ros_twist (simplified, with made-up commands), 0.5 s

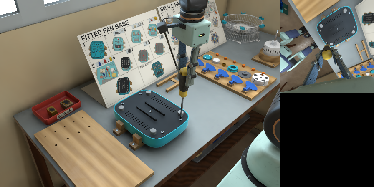R 372 -131 1020, 0 0 -100, 95 -30 0, 31. Base. Camera -25 461 1469, 57 -57 -59, -71 -70 -1

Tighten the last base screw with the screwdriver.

twist: {linear: {x: -0.005, y: 0.004, z: -0.001}, angular: {x: 0.00, y: -0.01, z: -2.18}}
gripper: {position: 0.022}
cmd_vel: {linear: {x: 0.000, y: 0.000}, angular: {z: 0.000}}
